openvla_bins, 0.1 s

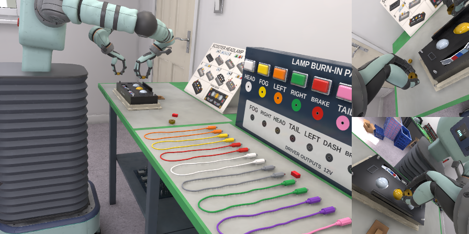R -150 -189 1393, -8 94 32, -96 1 -27, 16, tips 13 24 104, 18 52 105, 3 53 105. L -288 -224 1521, -7 95 32, -85 11 -51, 16, tips 13 -24 104, 18 -53 105, 3 -54 105. Base. Camera 381, 7 -95 -31

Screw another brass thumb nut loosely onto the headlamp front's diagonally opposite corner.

133 130 120 130 101 119 5 128 128 128 128 128 128 128 128 128 128 128 128 128 128 128 2 128 128 128 128 128 128 128 128 128 128 128 128
